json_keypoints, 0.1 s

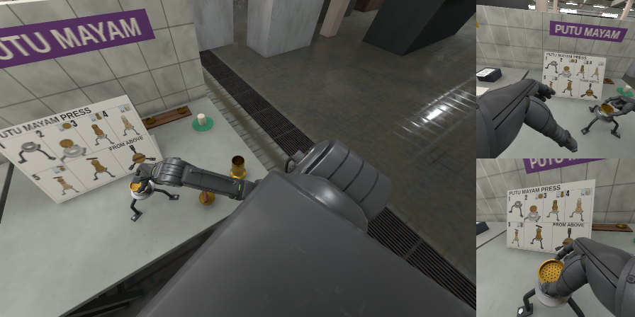R 516 4 131, 24 68 -69, 94 -34 -1, 29, tips 12 11 104, 12 68 105, 5 38 53, -9 36 47, -19 35 43. L 442 272 281, 6 -71 -71, -100 -9 1, 81, tips 13 10 103, 18 -89 104, 3 -90 105, -11 -90 102, -24 -88 86. Base. Camera 101 -51 629, 38 -42 -82, -74 -68 0
{"right": {"points": [487.3, -77.5, 214.0, 492.8, 12.2, 130.8, 539.1, -4.4, 130.6], "thumb": [11.9, 11.1, 104.5], "index": [12.2, 68.3, 105.2], "middle": [5.3, 37.6, 52.5], "ring": [-9.0, 36.1, 46.8], "little": [-18.6, 34.8, 42.5]}, "left": {"points": [434.9, 356.8, 365.4, 391.8, 267.8, 280.9, 492.0, 276.6, 280.4], "thumb": [12.6, 10.3, 103.3], "index": [17.7, -89.0, 104.3], "middle": [3.3, -89.5, 105.3], "ring": [-10.6, -90.1, 102.1], "little": [-23.6, -87.9, 85.7]}, "base": [0.0, 0.0, 0.000]}

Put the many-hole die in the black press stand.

{"right": {"points": [486.8, -77.9, 204.4, 499.6, 9.3, 121.1, 531.4, -2.1, 120.9], "thumb": [13.8, 30.2, 101.4], "index": [13.8, 49.8, 102.3], "middle": [5.3, 37.1, 53.2], "ring": [-9.1, 36.3, 46.7], "little": [-18.2, 34.8, 43.0]}, "left": {"points": [434.8, 357.0, 365.4, 391.8, 267.9, 280.8, 492.0, 276.8, 280.3]}, "base": [0.1, 0.1, 0.000]}
